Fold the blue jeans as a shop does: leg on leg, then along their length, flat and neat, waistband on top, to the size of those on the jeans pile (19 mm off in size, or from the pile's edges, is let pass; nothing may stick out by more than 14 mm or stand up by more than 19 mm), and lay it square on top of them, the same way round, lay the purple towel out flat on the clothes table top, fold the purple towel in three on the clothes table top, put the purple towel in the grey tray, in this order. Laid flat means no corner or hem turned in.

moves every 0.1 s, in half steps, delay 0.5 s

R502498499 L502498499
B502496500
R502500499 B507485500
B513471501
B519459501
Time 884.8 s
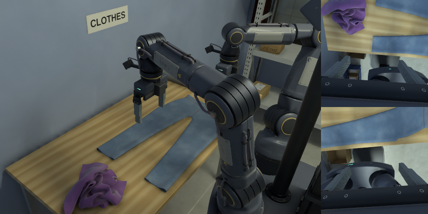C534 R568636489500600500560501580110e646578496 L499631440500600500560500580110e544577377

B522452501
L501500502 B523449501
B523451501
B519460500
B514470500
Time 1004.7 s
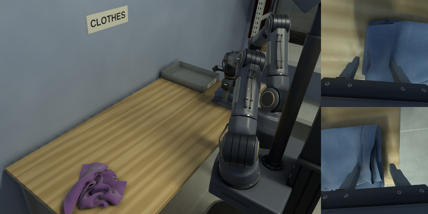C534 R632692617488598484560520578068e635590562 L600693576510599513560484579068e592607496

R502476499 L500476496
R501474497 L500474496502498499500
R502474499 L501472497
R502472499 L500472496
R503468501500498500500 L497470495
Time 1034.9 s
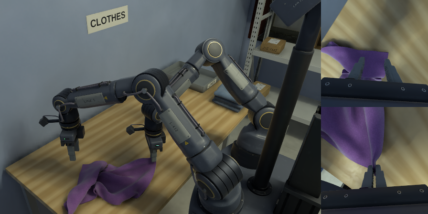C534 R502698456501600497476504597005e553600502 L428686447500600495498505600045e500600431

hold
hold
hold
L504508500
L507520501
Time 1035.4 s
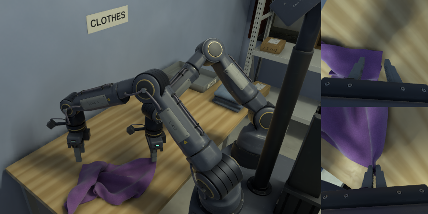C534 R502698456501600497476504597005e553600502 L431693453500600495498505600045e500602435

L509530500499498503500
L509534500
L506536499
L503538501
L503534501
L503526501e493518513
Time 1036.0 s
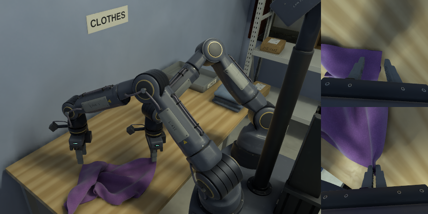C534 R502698456501600497476504597005e553600502 L432696453500600495498505600045e500602435

L502512499
L503502501
L502498499500500500497
L503498501500500500496
L503498501500500500509
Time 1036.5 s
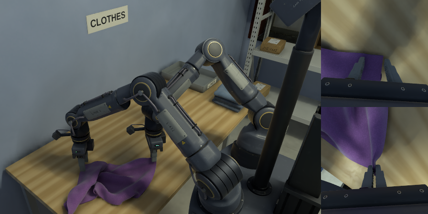C534 R502698456501600497476504597005e553600502 L433706453500600494497506600045e498606438

hold
hold
hold
hold
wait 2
L502498499
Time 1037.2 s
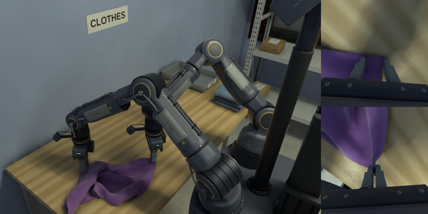C534 R502698456501600497476504597005e553601502 L433708453500600494497506600041e498607439

L502500499
L502502499
L502504499
L502504499
L503504501
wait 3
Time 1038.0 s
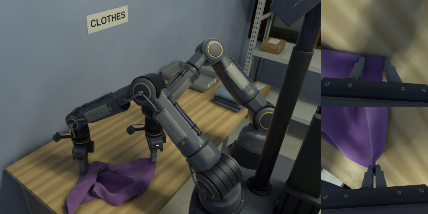C534 R502698456501600497476504597005e553601502 L433708453500600494497506600044e497607439

hold
L502502499500500500497
L502502499500502500500
hold
L503502496
L503502496499500498497
L502502495497500499500
L502504495497500499497
L504502494
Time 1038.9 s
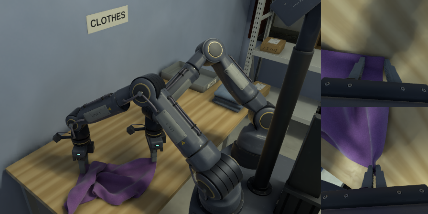C534 R502698456501600497476504597005e553601502 L433708453500600495498505600043e497607439

L504502494498500501497
L503504492496500500500
L504504494496500500497
L504502494
L503502492496500500497
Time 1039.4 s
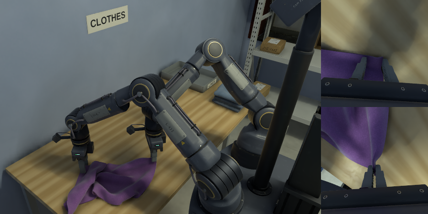C534 R502698456501600497477504597005e553601502 L433708452500600494498506600035e497608439

L503504492
L504504494496500500497
L504502494496498500500
L504502494496498500497
L504504494496500500500
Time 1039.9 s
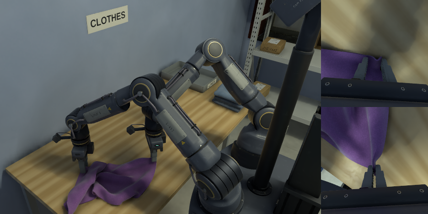C534 R502698456501600497476504597005e553601502 L433708451500600492498508600027e497608439

L504504494496500500497
L504502495497500499500
L504502498499500498497
L504504498
L504504498498500501497
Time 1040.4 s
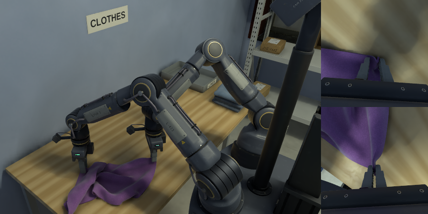C534 R502698456501600497476504597005e553601502 L433708450500599489498511599021e497608440

hold
L504502498500500500497
hold
L504502498500500500497
hold
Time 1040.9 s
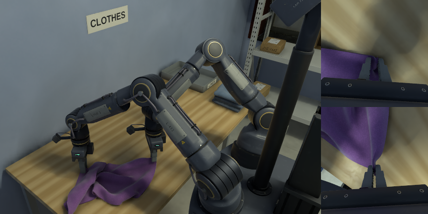C534 R502698456501600497476504597005e553601502 L433709450500599488498512599013e497608440

L504504498500500500497
hold
hold
hold
R503492501 L504494500
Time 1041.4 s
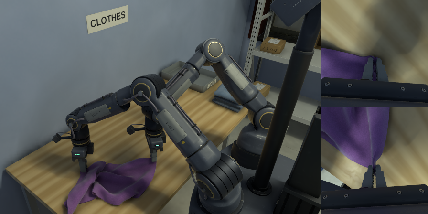C534 R502698456501600497476504597005e553601502 L433709450500599488498512599007e498608440

R504486500 L504486500500498500507
R505482502501498502500 L504478500500496500500
R506480504 L504474500502496499500
R507478505 L507470501
R509478504500498500500 L507468501503496501500
R510476506 L509466500503496501500
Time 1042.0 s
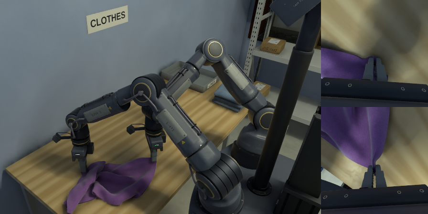C534 R502697456501600497476504597005e554600502 L433708450500599488498512599005e498608440

R512472510 L509462500503496501500
R513470511500498500500 L512460501502496499500
R513468511 L512458501502496499500
R514464513500496500500 L512456501503494501500
R515462517500494500500 L513452500503490501500
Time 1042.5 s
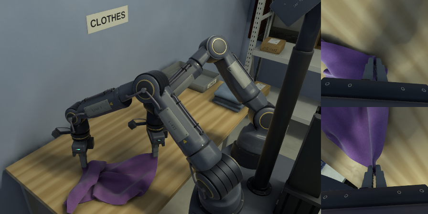C534 R503691457501600497475503597005e557598503 L434701450501600490494510599005e500604438

R518458522501490502500 L517446498503488501500
R523456527503488501500 L520444499503486501500
R525450532502488499500 L523440497504484500500
R529446535502488499500 L525438496504484500500
R532444540503488501500 L526436493503484501500
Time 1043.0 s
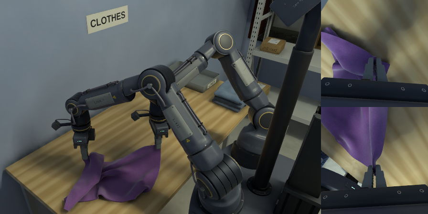C534 R506683461501600497473503596005e562594505 L437690450501600492490508599005e504598435

R535444543503486501500 L530434493503484501500
R537444546500486500500 L532434492503484501500e536472483
R537444546500488500500 L533436494503484501500
R536446549502488499500 L534438496503484501500
R536446549503486501500 L535440493503482501500
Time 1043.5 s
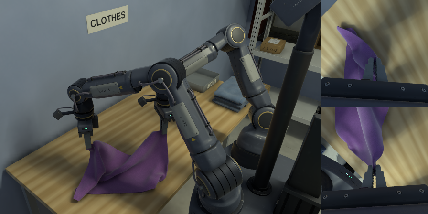C534 R512670469500600498463502593005e573588510 L442675449501600496476504597005e511590430

R537448546503486501500 L535444493502482499500
R536450544502486499500 L536446495502482499500
R532454544500486500500 L537448497500482500500
R531456547500484500500 L538450496500480500500
R531458547500484500500 L540454495500480500500
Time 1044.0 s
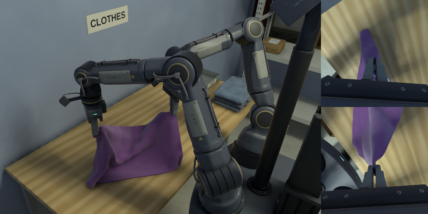C534 R521655482500600499452500588005e589583514 L450658448500600499462501593005e521583424

R529458548502486499500 L540456495500480500500
R527460547502486499500 L541458497500482500500
R526462545500486500500 L540460500500484500500
R525466544500486500500 L539464498499484498500
R525466544500488500500 L542464499499484498500
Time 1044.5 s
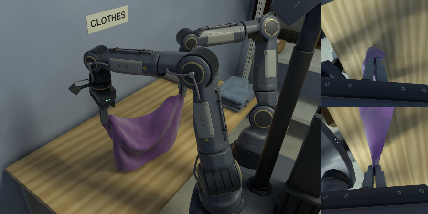C534 R530643494499600500440500580005e604580515 L460644447500600500446500584005e530578417

R523468544502488499500 L539466498500484500500
R522470543502488499500 L540470500500484500500e525494483
R520474539500490500500 L538474499500486500500
R518476536500490500500 L536474500500488500500
R518476536500490500500 L533476499500488500500
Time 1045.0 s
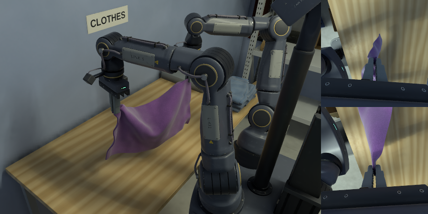C534 R536633507499600500430500572005e614579513 L470634447500600500434500575005e538574409

R516478532500492500500 L531478500499488498500
R516480530502492499500 L529482499499488498500
R513484525502492499500 L526484498500492500500
R507490514 L517490498500496500500
R505496504 L506496499500498500500
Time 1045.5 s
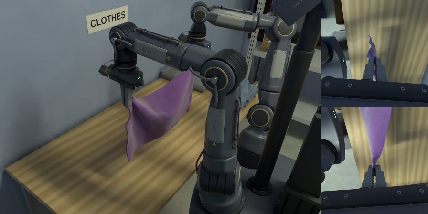C534 R541626518499600500423500564005e618579512 L480626447500600500425500566005e544573403

hold
hold
hold
hold
R500498496 L503500496
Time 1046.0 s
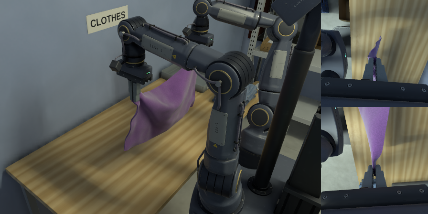C534 R544622525500600500420500560005e619579512 L486622447500600499420501560005e546573399

L502500495
R500500496
hold
hold
R502498499
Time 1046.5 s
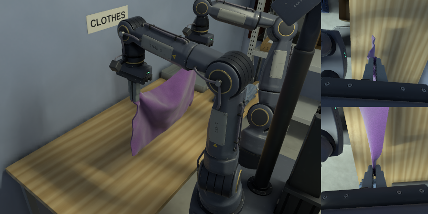C534 R544622525500600500420500560005e620579511 L485622447500600499420501560005e546573399

hold
hold
hold
hold
hold
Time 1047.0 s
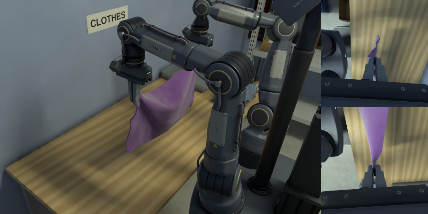C534 R544622524500600500420500560005e619579512 L485623447500600499420501560005e546573399

hold
hold
hold
hold
hold
